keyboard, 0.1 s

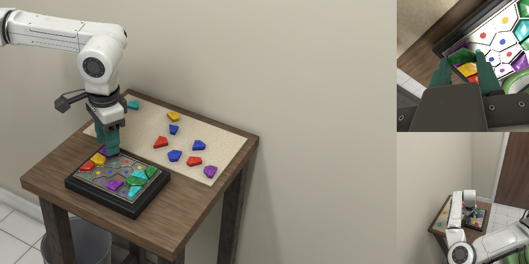R -173 761 891, 0 100 1, 55 1 -84, 40. Base. Camera 836, 3 63 78, 100 -4 0

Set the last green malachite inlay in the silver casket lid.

> a11 f1 s17 q8 x7
